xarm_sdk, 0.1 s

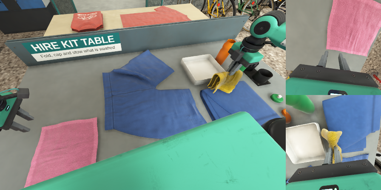R 385 -552 149, -3 0 -100, -99 10 3, 7. L 416 331 125, -1 0 -100, -99 11 1, 36. Base. Camera 122 -24 545, 55 -18 -82, -32 -95 0
right.set_servo_cartesian([384.8, -551.5, 148.7, 178.4, 0.0, -95.6])
right.set_gripper_position(57)
left.set_servo_cartesian([416.5, 330.5, 124.7, 179.4, 0.0, -96.3])
left.set_gripper_position(276)
base.move(0.0, 0.0, 0.0)

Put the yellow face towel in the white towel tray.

right.set_servo_cartesian([390.3, -553.4, 132.1, 176.0, 0.3, -95.8])
right.set_gripper_position(30)
left.set_servo_cartesian([416.4, 330.7, 124.7, 179.5, 0.0, -96.3])
base.move(-0.1, 0.1, 0.0)
